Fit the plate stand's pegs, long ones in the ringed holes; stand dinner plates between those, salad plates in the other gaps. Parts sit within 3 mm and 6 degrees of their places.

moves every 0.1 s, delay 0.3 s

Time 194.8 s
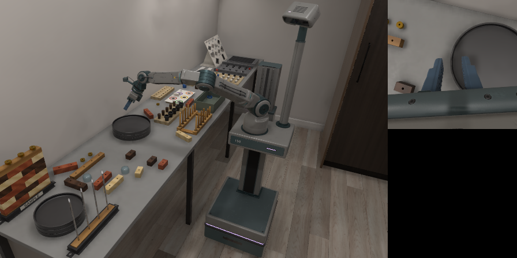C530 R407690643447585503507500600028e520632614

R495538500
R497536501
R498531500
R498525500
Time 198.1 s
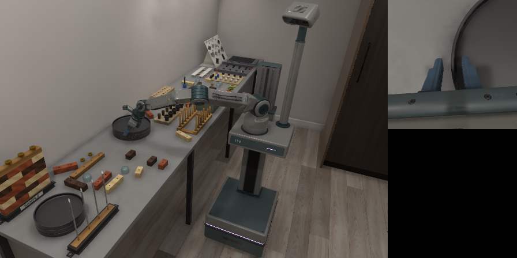C530 R404729640447585503506500600028e514649613

R500500500500500500472
hold
hold
hold
hold
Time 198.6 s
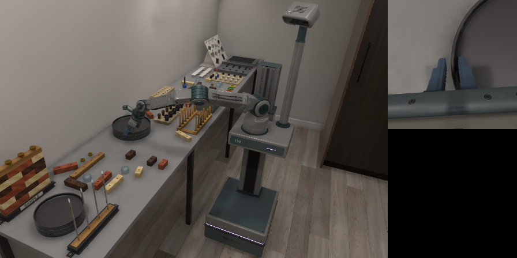C530 R404729640447585503506500600005e514649613

hold
R500494499497500500500
R500489499495500500500
R500485498493499500500
R500484497492499501500
R500481497488500501500
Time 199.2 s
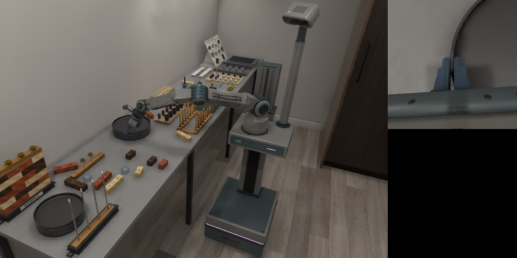C530 R404727640447585501507503600005e514648614

R500476497485500501500
R500469498482499501500
R500465500481499501500
R500462501481500501500
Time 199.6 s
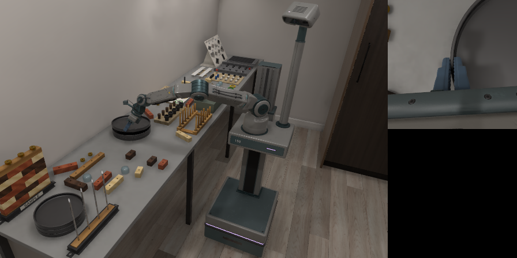C530 R404720639446583487506519598005e514642620

R501462501481500501500
R501463501481500501500
R500465502481500501500
R500467502481500501500
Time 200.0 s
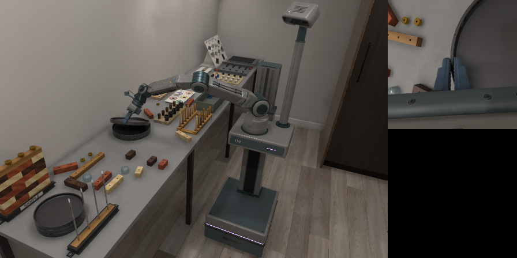C530 R404705639445576464505546589005e515635631

R500469501482500501500
R500471501482500501500
R500473501481500501500
R501475501481500501500
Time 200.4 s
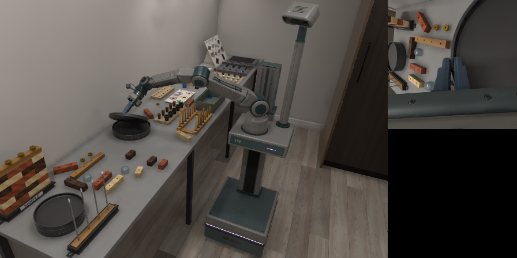C530 R404691639444562445505568573005e516632640

R501478501481500501500
R501480500481500501500
R500481501481500500500
R500476500481500501500
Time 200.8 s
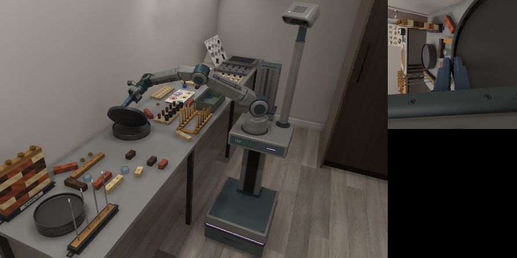C530 R404681639443544431503586552005e517632648

R501468498481500501500
R504457497481500501500
R507449499482500501500
R515450502484501501500
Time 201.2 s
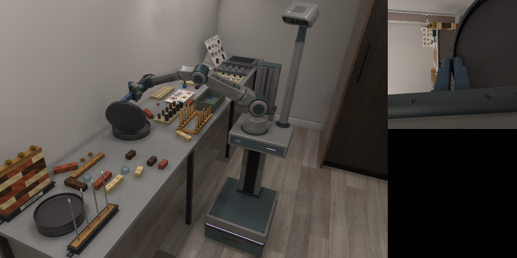C530 R404672639442522421502597526005e517634654

R524457507487503501500
R535469514492505501500
R544479519497506501500
R549488522500506500500
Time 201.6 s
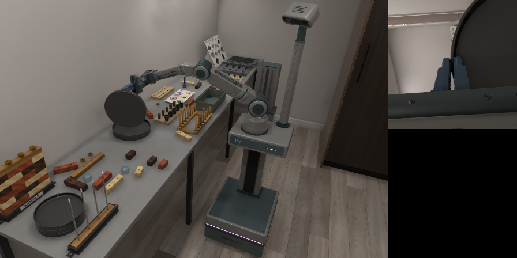C530 R409653640440503420501600503005e522624656

R550492523500506500500e537461504
R550494524500506500500e537467505
R551495524500506501500
R551495524500506501500
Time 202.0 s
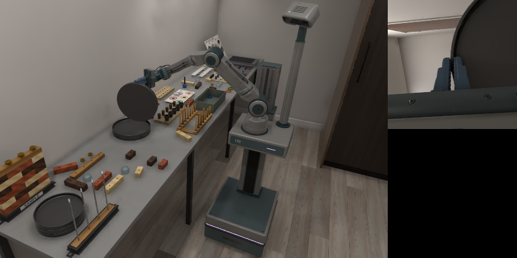C530 R429646648433501426501600500005e538605656

R550494523500506501500
R550494524500506500500
R551494524500506500500
R551495525500506501500
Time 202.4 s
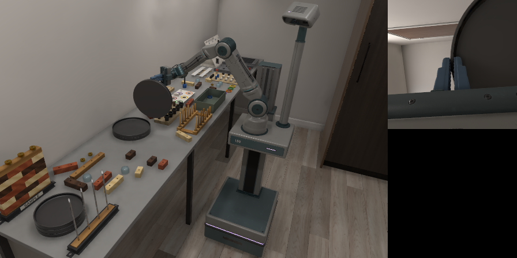C530 R450645658426501433500600500005e553593656

R549496525500506501500
R544498522500505501500
R540499520500504500500
R535500517
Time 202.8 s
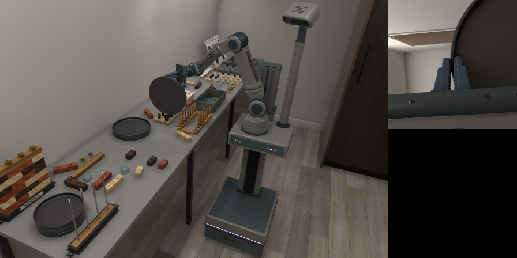C530 R472643667420501440500600501005e568586655

R532500516
R531500515
R531501515
R529502514
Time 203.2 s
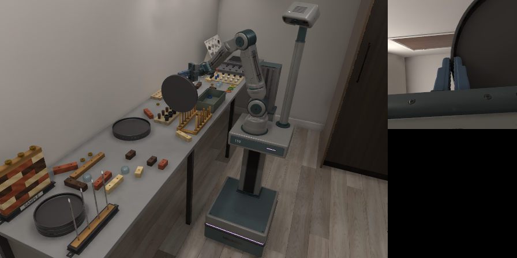C530 R487643674418501443501600501005e576583655

R524502512
R514501508
hold
R500499500
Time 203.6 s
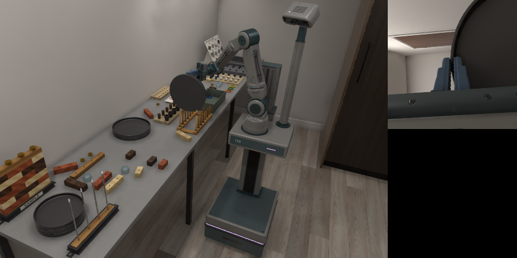C530 R499643679418501443501600501005e580583656

R500499500499500501500
hold
R500499500
R500500499
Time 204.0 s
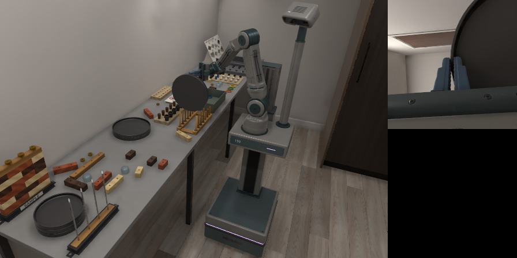C530 R501644680418501443501600501005e580583656

R502509497499498501500
R503521495498497501500
R501533496
R500540498
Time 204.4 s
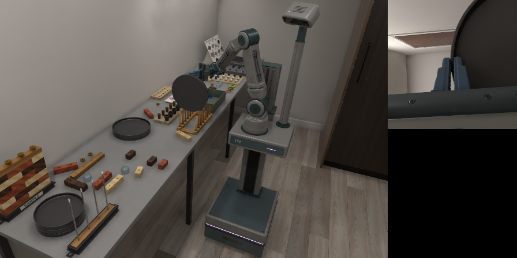C530 R501645679418500442500600501005e578583657

R501543499499499500500
R501542500
R501536500
R500527500
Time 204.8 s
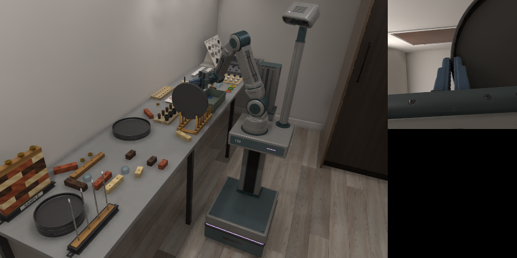C530 R501662678419499441499600499005e565590665

R500518499
R500511499
R501504500
R501502500
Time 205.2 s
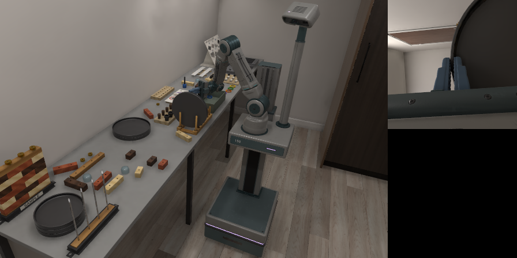C530 R501674678420499441500600499005e556597672

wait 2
R499499501
R500497501
R500498501500501500500
R501501500
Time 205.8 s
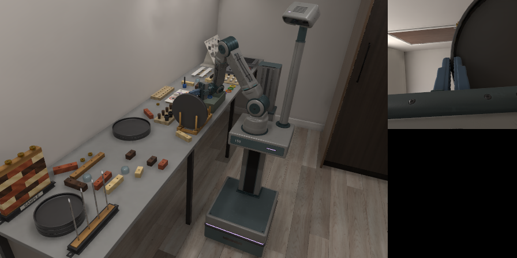C530 R501675678420498441499600499005e555598673

hold
hold
hold
R499501499
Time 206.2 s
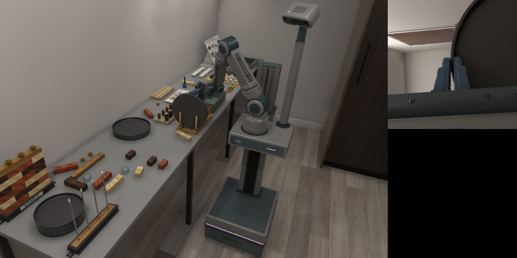C530 R502675679419499441499600499005e555598673

R499501498500500499500
hold
R499502499501500499523
hold
R499502500
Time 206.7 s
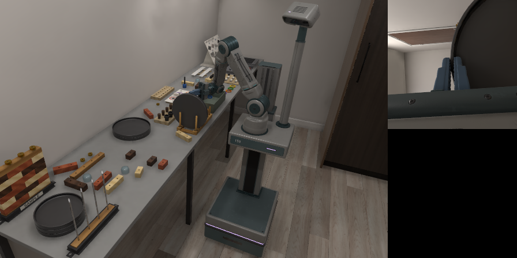C530 R501675678419499441499600499005e555598672

hold
hold
R500500500504500498500
R500500499509500497500
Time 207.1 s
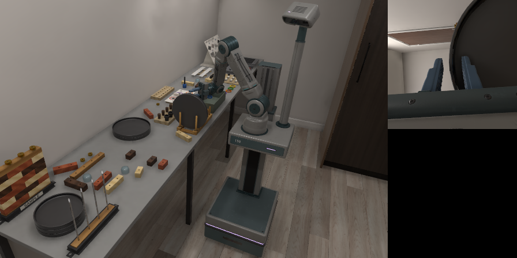C530 R501676678419500441500600500028e555598672

R500500498513500495500
R499501498515500494500
R499501498516500493500
R499501498516500493500
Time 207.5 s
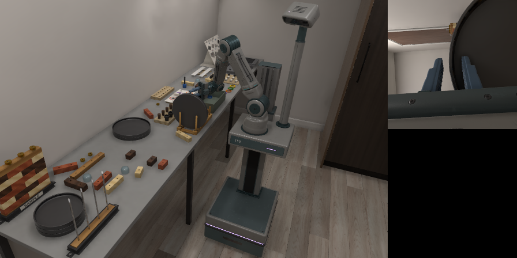C530 R501676678419510442505599511028e558594668

R500502498517500493500
R500502499517500493500
R500502499516500494500
R500501499516500494500
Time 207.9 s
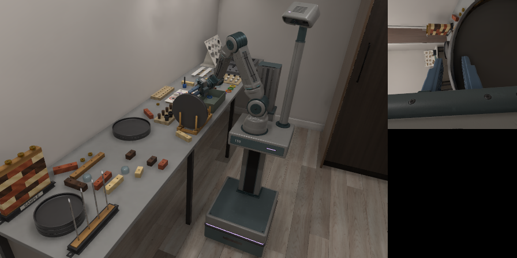C530 R501677677422532446515593534028e567587659

R500501500514500494500
R500501501511500495500
R500501502507500497500
R501501502504500499500
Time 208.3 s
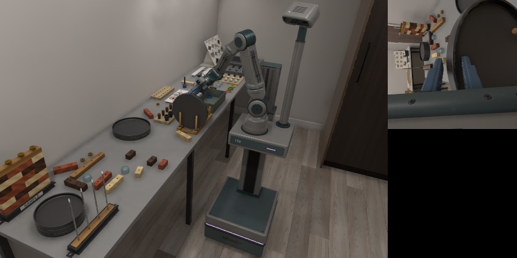C530 R501677677426550456523581553028e576583652

R501500502
hold
hold
hold
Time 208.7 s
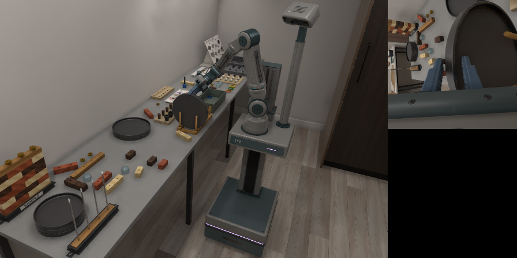C530 R501678677427555459525577559028e579582651

hold
R503491508
R507481516
R511475521
R514474521
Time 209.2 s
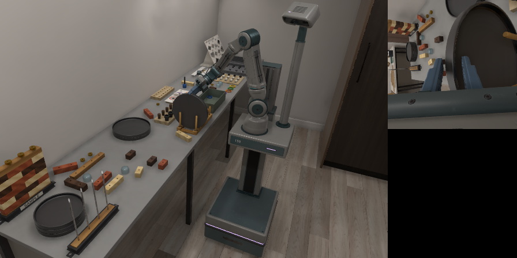C530 R501677678427555459525577559028e579582651

R516468523
R516464522501500499500
R496467508505499499500
R472476491509497498500
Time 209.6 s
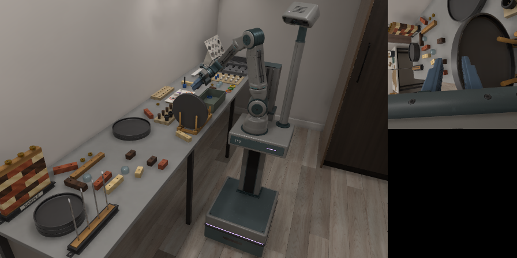C530 R507665687427555459525577559028e587580650

R456487478511495498500
R453495475512495498500
R454503474512496498500
R454510475512496499500
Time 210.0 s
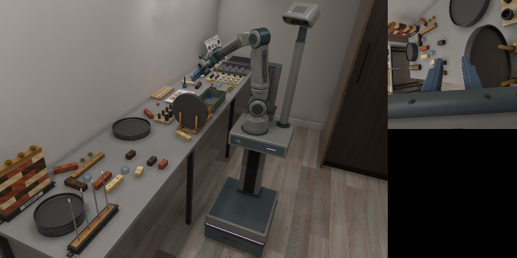C530 R499654686431562463525569568028e591579648

R454516475511496499500
R456520476510497499500
R457523476509497499500
R458525477509497499500e466510496
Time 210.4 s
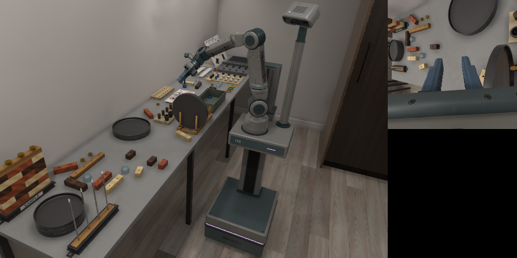C530 R479658676435570470522556580028e582581646

R459528478509497498500
R460529479508497499500
R461530478508497499500
R461531479509497499500
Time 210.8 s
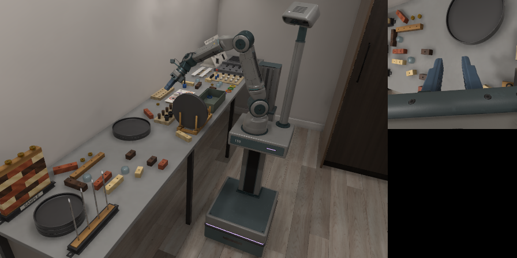C530 R461668667438575476520544588028e567585644

R461531478509497499500
R461531478510497499500
R461531479510497499500
R461530479510497498500
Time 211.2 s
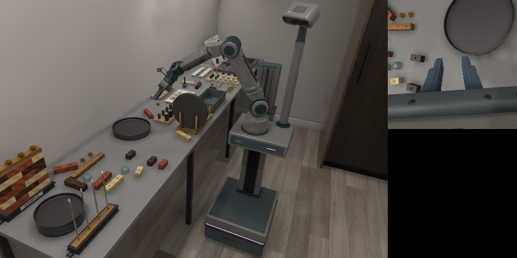C530 R444682659441579483516532593028e550593639

R461530480509497498500
R461530479509497499500
R461531480510497499500
R462531480510497499500
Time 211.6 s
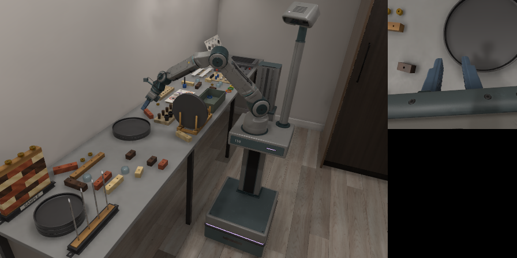C530 R427695650445583492513518598028e535607630

R466533482509497499500
R472534486508497499500
R480535491
R487535495
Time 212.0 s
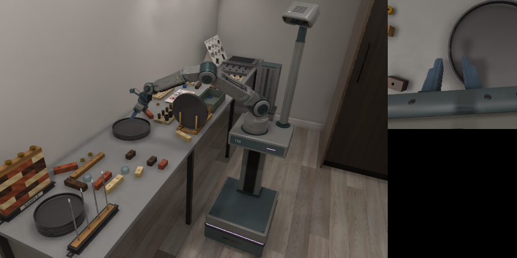C530 R411708642447585501508504600028e521626621

R493532499500500501500e490520505
R497527500
R499516500
hold
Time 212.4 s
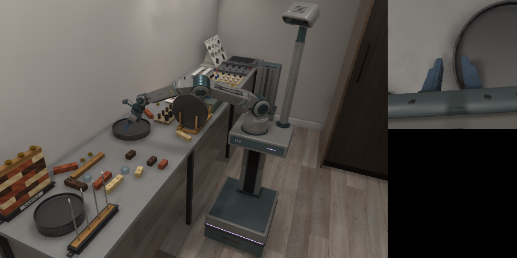C530 R404723640448585503507500600028e515640620

hold
hold
R500501500
R500502501
R499504501
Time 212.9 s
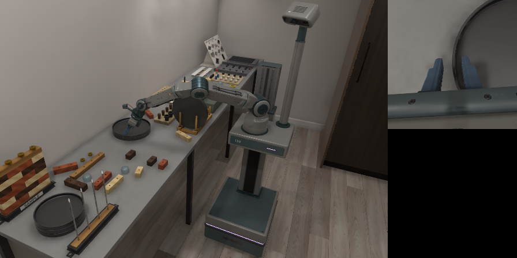C530 R404727640447585503506500600028e514642620

R499505501
R500506500
R500506500
R500506500
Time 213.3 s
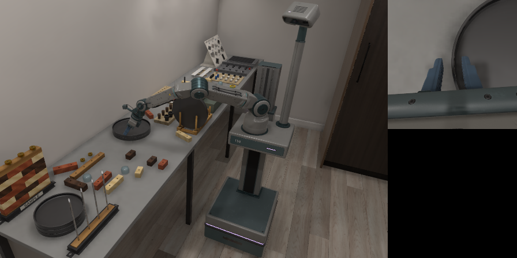C530 R404729640448585503506500600028e514643621

R500506500
R500505500
R501506500
R500506500
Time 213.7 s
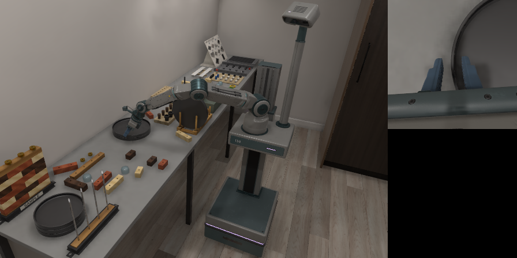C530 R404731640447585503506500600028e513645621

R500506500
R500505500
R500505500
R501506500
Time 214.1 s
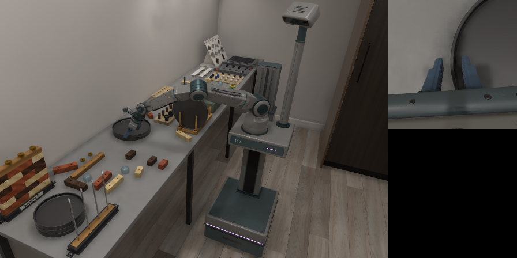C530 R404734640447585503506500600028e513646621

R500500500
hold
hold
hold
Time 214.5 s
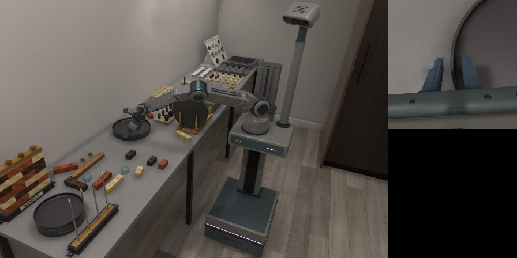C530 R404734640447585504506500600028e513646621

hold
hold
R500500500500500500472
hold
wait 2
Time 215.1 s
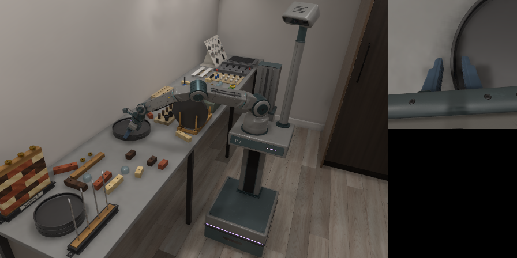C530 R404734640447585503506500600028e513646621

hold
hold
R500495499497499500500
R500489499495499500500
R500484498493499501500
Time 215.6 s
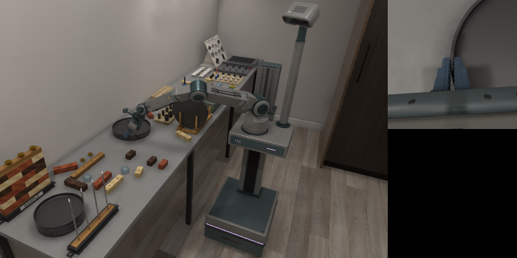C530 R404734640447585504507500600006e513646621

R500484498491499501500
R500481497488500500500
R500476497485500500500
R499468497482499501500
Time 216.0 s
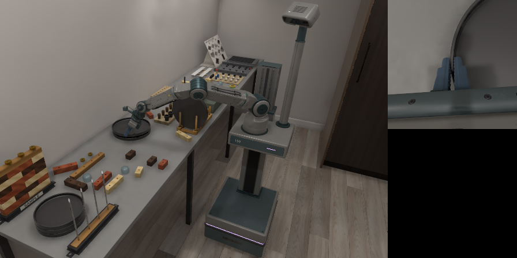C530 R404730640447585497507507600006e513642625

R500464500481500501500
R499462501481500502500
R501462501481500501500
R501462502481500501500
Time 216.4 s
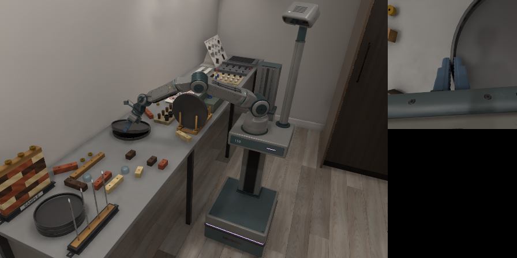C530 R404720639446582478506530595006e515636636

R500464502481500501500
R500468502481500501500e503497527
R500469501481500501500
R501471501481500501500
